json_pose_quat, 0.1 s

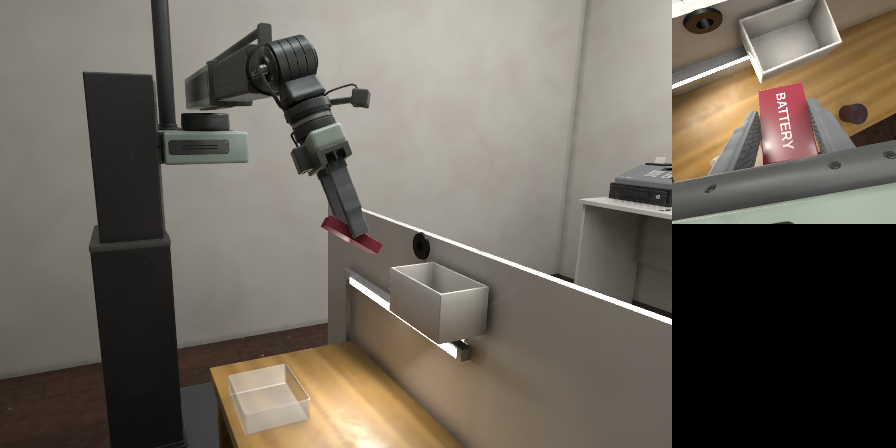R 116 -893 334, 27 -29 -92, -20 -95 25, 51. Camera -183 -1506 484, 40 89 -21, 92 -40 1
{"arm": {"position": [0.116, -0.893, 0.334], "rotation": [0.138, 0.976, -0.079, 0.150], "gripper": 0.051}}

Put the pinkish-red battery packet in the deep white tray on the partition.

{"arm": {"position": [0.147, -0.919, 0.330], "rotation": [0.158, 0.981, -0.058, 0.092], "gripper": 0.045}}
